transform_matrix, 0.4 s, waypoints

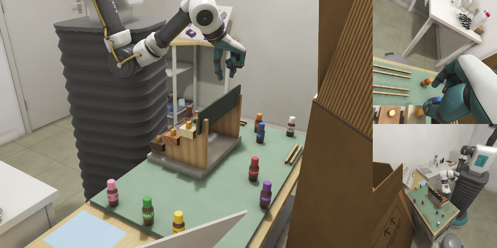R 426 -143 224, 0 1 -100, 62 79 1, 16, tips 15 25 124, 15 69 125, 6 43 74, -10 40 66, -22 40 59. Base. Camera 586 -1083 513, -27 86 -43, 96 29 0
matrix: -0.786 0.619 0.004 0.426 0.619 0.786 0.007 -0.143 0.001 0.008 -1.000 0.224; gripper: 0.016; thumb: 0.015 0.025 0.124; index: 0.015 0.069 0.125; middle: 0.006 0.043 0.074; ring: -0.010 0.040 0.066; little: -0.022 0.040 0.059
base: 0.000 0.000 0.000

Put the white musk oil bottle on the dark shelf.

matrix: -0.718 0.696 0.005 0.547 0.696 0.718 0.004 -0.104 0.000 0.006 -1.000 0.216; middle: 0.006 0.044 0.074
